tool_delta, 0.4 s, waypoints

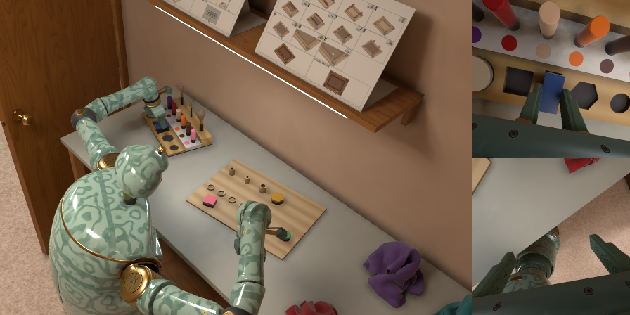R 100 1215 906, 0 100 0, 33 0 -94, 110. L -249 1360 1739, 22 97 12, 47 0 -88, 27. Base. Camera 1413, 3 66 75, 100 -5 0

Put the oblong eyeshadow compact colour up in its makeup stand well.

R500500500 L500500502500501500473 B500500500
